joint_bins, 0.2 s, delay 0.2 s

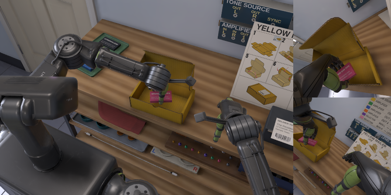R joints 81 88 -66 127 85 -55 32, 424 -291 925, 13 22 -97, 96 22 18, 96, tips 15 -12 123, 21 106 124, 4 106 125, -13 107 122, -28 103 103. L joints 103 -1 -96 87 70 -101 110, 482 -56 875, -3 4 -100, -90 -44 0, 42, tips 15 -18 124, 21 -74 125, 4 -74 126, -12 -74 122, -28 -71 109. Torso joints 270. Base. Camera -146 -391 1704, 55 35 -76, 48 -88 -6

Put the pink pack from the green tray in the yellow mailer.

128 128 128 128 128 127 128 255 128 128 128 128 128 128 128 128 128 128 128 128 128 128 128 110 127 127 122 110 132 127 71 128 128 128 128 128 128 128 128 128 128 128 128 128 128 128 127 128 128 128
